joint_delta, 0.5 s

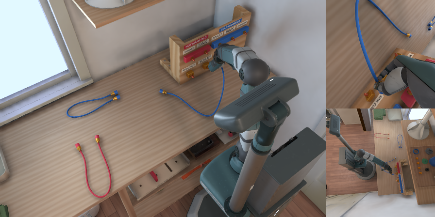R joints 27 16 109 24 -107, 541 -281 158, 24 -76 -60, 44 64 -64, 0, tips 13 38 124, 16 59 125, 7 45 62. Torso joints 537. Base. Camera -252 579 1273, 53 -31 -79, -57 -82 -5

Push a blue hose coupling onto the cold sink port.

R600593290690225500t505530485i506470485m500500500 B500500500
